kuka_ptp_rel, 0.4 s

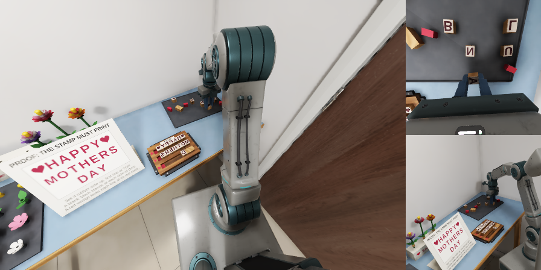R joints 4 21 -6 100 3 59 -26, 548 -68 51, 0 1 -100, 28 -96 -1, 23. Torso joints 327. Camera -4 129 532, 59 -18 -79, -28 -96 0

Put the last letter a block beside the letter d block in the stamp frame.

PTP_REL {A1 -0.92, A2 -6.48, A3 2.78, A4 5.31, A5 -1.46, A6 1.02, A7 -8.31}
GRIP(0.0)
